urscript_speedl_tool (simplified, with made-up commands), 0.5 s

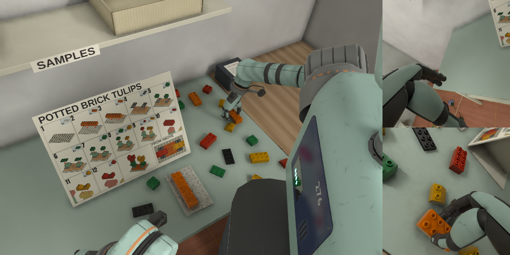R 202 848 817, 30 94 16, -83 34 -44, 24, tips 12 21 104, 20 56 105, 6 57 105. L -137 570 154, 0 100 0, 99 0 -16, 81, tips 13 10 103, 18 -89 104, 3 -90 105. Base. Camera 1630, 3 75 66, 100 -4 0

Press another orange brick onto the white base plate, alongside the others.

right: speedl(in_tool([0.000, -0.003, -0.011, 0.01, -0.01, -0.01]), a=5)
right: rq_move(232)
right: set_thumb([0.001, 0.011, -0.005])
right: set_index([0.000, -0.004, -0.001])
right: set_middle([-0.001, -0.004, -0.002])
left: speedl(in_tool([0.000, 0.000, 0.000, 0.00, 0.00, 0.00]), a=5)
left: rq_move(0)
left: set_thumb([0.000, 0.000, 0.000])
left: set_index([0.000, 0.000, 0.000])
left: set_middle([0.000, 0.000, 0.000])
set_base([0.000, 0.000, 0.000])
